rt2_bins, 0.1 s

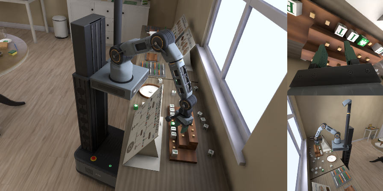R 516 -138 110, -1 0 -100, -82 57 0, 44. Base. Camera 568 -1042 959, -25 76 -60, 92 38 10

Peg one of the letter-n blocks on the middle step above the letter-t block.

0 126 144 130 128 128 166 135 128 128 128
